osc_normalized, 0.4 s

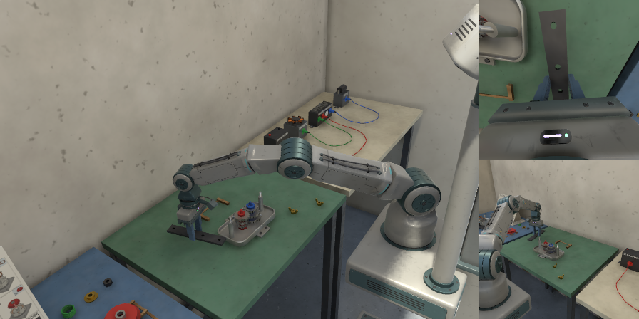R 654 353 74, 0 1 -100, -23 97 1, 35. Base. Camera -165 1069 970, 55 -67 -50, -79 -60 -7

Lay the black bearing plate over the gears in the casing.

[-0.009, -0.046, 0.258, 0.001, -0.002, 0.421, 1.00, 0.000, 0.000, 0.000]
